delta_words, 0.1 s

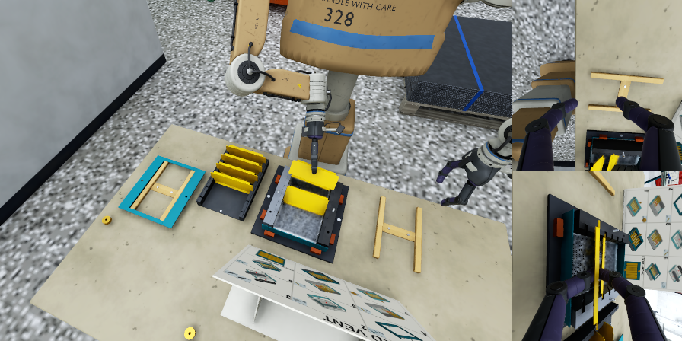R 180 653 453, -1 61 -79, -23 -77 -60, 0, tips 0 -5 145, 0 6 146. L 506 597 344, -8 100 2, -23 0 -97, 55, tips 0 36 146, 0 -36 147. Base. Camera 740, 0 82 57, 100 1 0

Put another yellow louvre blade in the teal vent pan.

R left 2 down 3 near 4 tipaway 0t500529480i500460469 L right 0t500500500i500500500 B500500500
